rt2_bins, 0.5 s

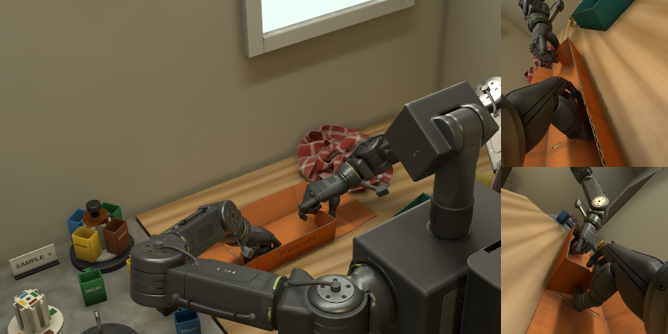R 515 -82 35, 6 43 -90, 14 89 43, 26, tips 14 13 90, 13 66 91, 5 37 62, -8 34 56, -18 33 50. L 502 65 -2, 1 -1 -100, -14 99 -1, 19, tips 14 -17 89, 14 -60 90, 5 -36 62, -8 -34 55, -18 -33 50. Base. Camera -640 781 1186, 70 -43 -57, -55 -83 -5

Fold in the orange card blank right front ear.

0 107 155 120 119 129 139 180 127 129 128 128 128 128 128 128 128 128 128 128 128 128 128 128 128 128 128 128 128 156 129 129 128 128 128 128 128 128 128 128 128 128 128 128 128 128 128 128
